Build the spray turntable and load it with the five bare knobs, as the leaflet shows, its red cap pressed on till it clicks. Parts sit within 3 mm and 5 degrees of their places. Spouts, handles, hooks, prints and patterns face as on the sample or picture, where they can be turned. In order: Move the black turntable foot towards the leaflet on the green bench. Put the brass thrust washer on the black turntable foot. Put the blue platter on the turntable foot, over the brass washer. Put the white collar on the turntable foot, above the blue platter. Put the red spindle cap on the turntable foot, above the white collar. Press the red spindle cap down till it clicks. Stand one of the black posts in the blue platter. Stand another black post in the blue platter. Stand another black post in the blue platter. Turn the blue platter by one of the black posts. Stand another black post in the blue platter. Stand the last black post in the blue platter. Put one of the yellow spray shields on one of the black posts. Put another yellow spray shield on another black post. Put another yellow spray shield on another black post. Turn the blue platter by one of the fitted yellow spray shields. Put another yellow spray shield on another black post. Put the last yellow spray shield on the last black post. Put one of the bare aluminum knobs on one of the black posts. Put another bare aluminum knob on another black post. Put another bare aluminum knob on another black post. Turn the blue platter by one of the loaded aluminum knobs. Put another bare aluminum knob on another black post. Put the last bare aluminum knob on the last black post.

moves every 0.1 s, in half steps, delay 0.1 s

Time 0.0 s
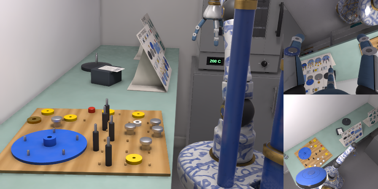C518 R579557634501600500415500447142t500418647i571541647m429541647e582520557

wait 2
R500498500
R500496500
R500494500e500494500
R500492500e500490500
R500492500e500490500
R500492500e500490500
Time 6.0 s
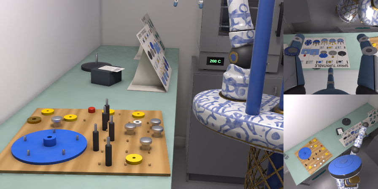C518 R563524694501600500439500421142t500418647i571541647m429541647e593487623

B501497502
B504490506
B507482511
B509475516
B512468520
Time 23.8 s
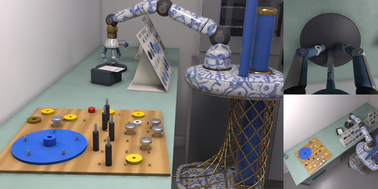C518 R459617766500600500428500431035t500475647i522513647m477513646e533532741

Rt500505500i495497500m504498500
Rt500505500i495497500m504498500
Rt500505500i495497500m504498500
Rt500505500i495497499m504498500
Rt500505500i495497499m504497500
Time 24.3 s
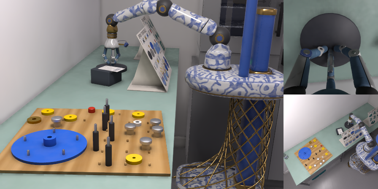C518 R459617766500600500428500431020t500483647i515509647m483510646e533532741

Rt500505500i495497500m504497500
Rt500505500i496498500m504497500
Rt500501500i496498500m499500500
Rt500503498i496498497m505497497
Rt500509495i488493493m513492493
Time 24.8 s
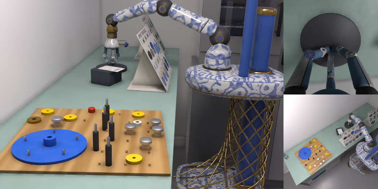C518 R459617766500600500428500431011t500488647i510506647m485509647e533532741

Rt500512494i486492491m516490491
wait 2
R502492500
R502486500
R500480500t500511494i486492491m516490491
R500476500t500513493i484491489m518489489
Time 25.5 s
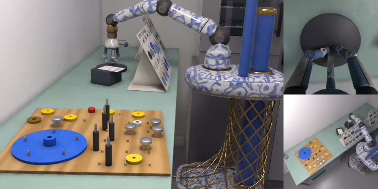C518 R459617766500600500428500431008t500489646i509505646m487508647e533532741

R502470500t500515491i482490487m520489487
R502464500i481490486m520488486
R502464500
R502466500
R502454500
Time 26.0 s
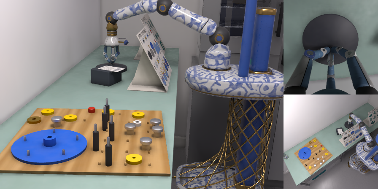C518 R459613766501600500428500431008t500489646i509503646m487508647e534530741

hold
hold
hold
hold
R500498500t500508496i490496494m511493494
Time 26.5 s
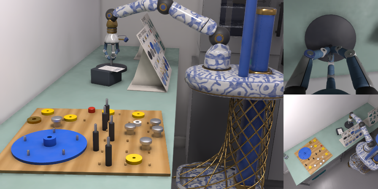C518 R459610766501600500428500431007t500489646i509502646m487509647e535529740

Rt500499500i500499500m501500500
Ri501501500m499501500
Rt500498500i501501500m499501500
Rt500499499i501502499m498501499
Rt500498499i501502499m497501499
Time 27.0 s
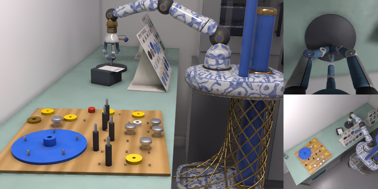C518 R459609766500600500428500431012t500487647i512502646m486510648e534529741

R502502500t500492500i508507500m493503500
Ri507507501m495502500
Ri506506501m497501500
Rm500499500
R500508500t500499500
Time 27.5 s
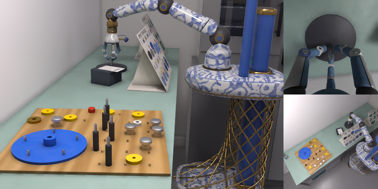C518 R459610766500600500428500431027t500479646i518509646m480512647e534529741

R498524502i500501500
R496534501
R496534501
R498526500
R500512500
